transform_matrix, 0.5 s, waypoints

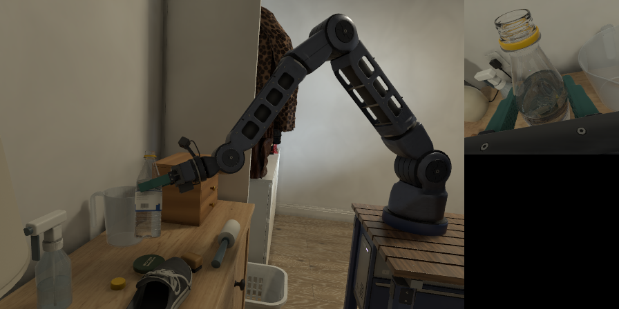R 941 371 190, 83 46 -32, 36 -88 -32, 58. Camera 604 1069 406, 17 -97 -16, -98 -18 6
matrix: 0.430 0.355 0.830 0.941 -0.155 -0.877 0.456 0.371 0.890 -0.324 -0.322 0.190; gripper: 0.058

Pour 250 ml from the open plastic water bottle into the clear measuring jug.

matrix: 0.543 0.248 0.802 0.988 -0.489 -0.684 0.542 0.416 0.683 -0.687 -0.250 0.174; gripper: 0.054
